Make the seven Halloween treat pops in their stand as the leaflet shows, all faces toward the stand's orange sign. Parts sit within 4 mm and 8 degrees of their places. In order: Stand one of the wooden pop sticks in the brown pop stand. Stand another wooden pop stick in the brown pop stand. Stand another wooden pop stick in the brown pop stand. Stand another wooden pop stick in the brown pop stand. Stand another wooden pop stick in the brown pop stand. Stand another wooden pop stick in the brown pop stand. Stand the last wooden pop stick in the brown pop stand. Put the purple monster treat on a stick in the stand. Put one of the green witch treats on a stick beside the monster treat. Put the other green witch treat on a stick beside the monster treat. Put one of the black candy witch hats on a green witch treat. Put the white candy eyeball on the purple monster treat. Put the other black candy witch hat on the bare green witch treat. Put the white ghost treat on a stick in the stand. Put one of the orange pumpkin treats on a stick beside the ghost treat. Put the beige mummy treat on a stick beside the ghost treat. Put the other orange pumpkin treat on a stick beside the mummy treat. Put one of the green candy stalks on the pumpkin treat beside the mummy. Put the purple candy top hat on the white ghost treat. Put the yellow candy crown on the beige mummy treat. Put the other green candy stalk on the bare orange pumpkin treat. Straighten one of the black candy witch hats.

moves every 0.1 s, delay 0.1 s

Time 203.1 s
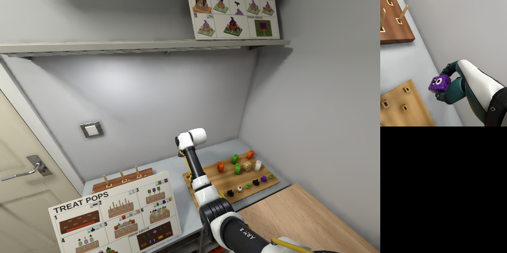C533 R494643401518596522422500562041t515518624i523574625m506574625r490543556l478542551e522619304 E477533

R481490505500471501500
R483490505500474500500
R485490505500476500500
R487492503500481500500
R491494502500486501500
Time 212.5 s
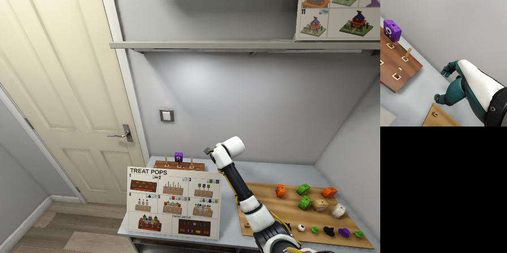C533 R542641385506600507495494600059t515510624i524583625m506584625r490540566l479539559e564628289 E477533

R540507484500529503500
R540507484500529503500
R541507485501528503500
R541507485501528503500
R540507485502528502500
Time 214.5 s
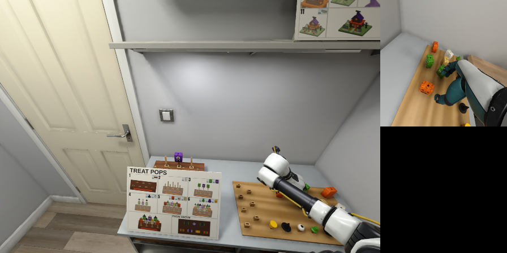C533 R623658357512598518594494467059t515510624i524583625m506584625r490540566l479539559e605600277 E477533

R537506485505528500500
R535506486504525500500
R529505488503521500500
R522503491502517500500
R513501494502511500500
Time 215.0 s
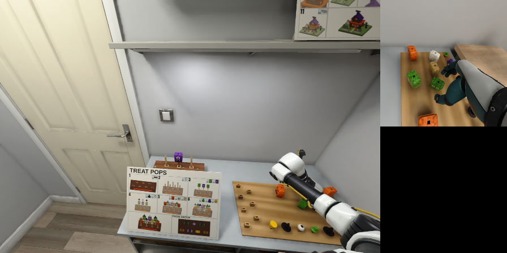C533 R641662351520596518571499429059t515510624i524583625m506584625r490540566l479539559e604599281 E477533

hold
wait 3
R499498499
hold
hold
hold
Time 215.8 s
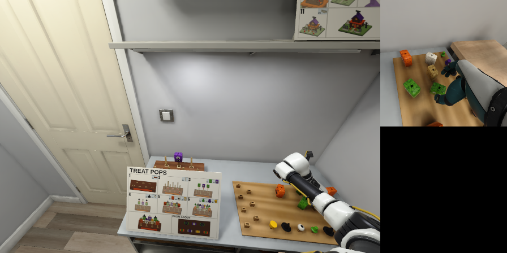C533 R645663349521596518563500423059t515510624i524583625m506584625r490540566l479539559e603600282 E477533

hold
hold
R498497500
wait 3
R498508499500498500500t500506500i500495500m500495500
R498518499500496500500
R498526498500496500500i500495500m500495500
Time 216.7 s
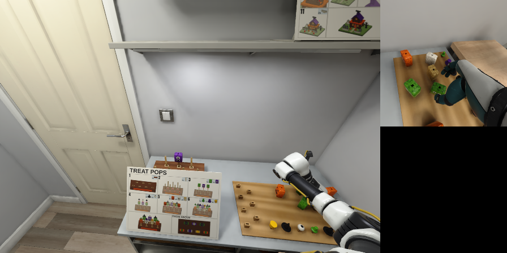C533 R645664350521596518564500423056t515511624i524582625m506583625r490540566l479539559e603601282 E477533

R499525499t501500500i500499500m500499500
R498522499t501504500i500498500m500498500r500500499
R498516499t500503500i500498500m500497500r500500501
R498508499t500503500r499500500
R499502499t500499500m500499500r500500501
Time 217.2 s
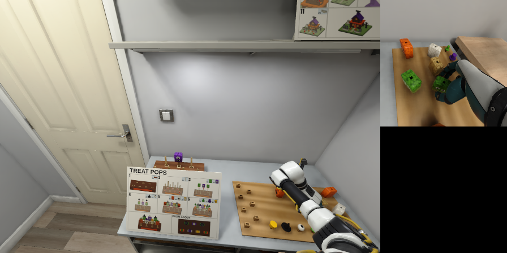C533 R645676349520596518567500426045t515517624i524577625m506577625r490540566l479539559e595610284 E477533

Rt500500501i500499500
hold
hold
hold
Rt500500499
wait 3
Rt500504500i500495500m500495500
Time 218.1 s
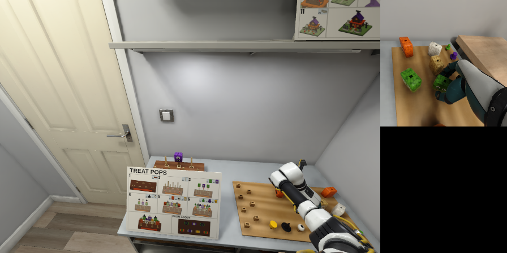C533 R645677349520596518567500426043t515518624i524576625m506576625r490540566l479539559e594611284 E477533

hold
Rt500504500i500495500m500495500
Rt500504500i500495500m500495500
Ri500495500m500495500
Rt500504500i500495500m500495500
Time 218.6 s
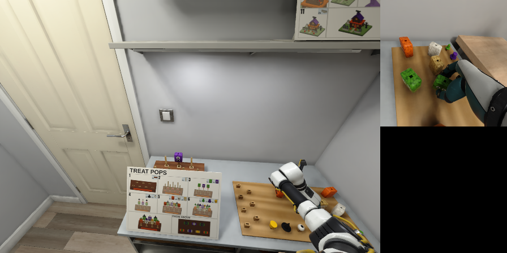C533 R645677349520596518567500426029t515524624i524567625m506568625r490540566l479539559e594611284 E477533

Rt500504500i500495500m500495500
Rt500501500i500495500m500495500
Rt500502499i500499499m500498499r500500499
Rt500507498i499498499m500498498r500500498l500500499
Rt501513497i499497499m500497498r500500497l500500497
Ri499495499m500496498r500500497l501500497
